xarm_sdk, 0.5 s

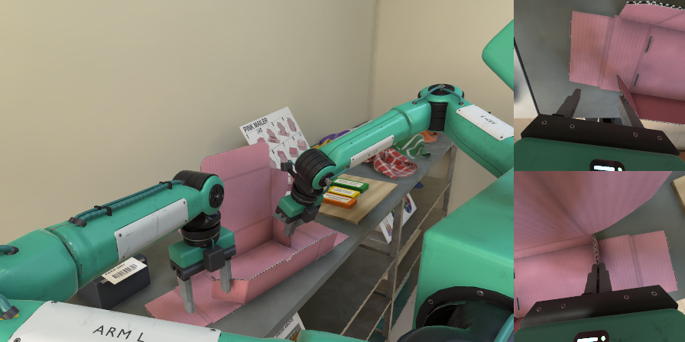R 594 -110 52, 41 0 -91, -1 -100 0, 2. L 508 191 67, -1 0 -100, 1 -100 0, 70. Base. Camera 19 463 501, 73 -60 -33, -65 -76 -4
right.set_servo_cartesian([593.8, -110.3, 52.4, 179.9, -24.0, -0.3])
right.set_gripper_position(16)
left.set_servo_cartesian([508.0, 191.2, 66.7, 180.0, 0.5, 0.7])
left.set_gripper_position(540)
base.move(0.0, 0.0, 0.0)

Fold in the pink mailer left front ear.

right.set_servo_cartesian([593.8, -110.8, 40.5, 179.8, -23.2, 0.1])
right.set_gripper_position(1)
left.set_servo_cartesian([519.1, 119.8, 71.9, 180.0, 0.3, 0.7])
left.set_gripper_position(542)
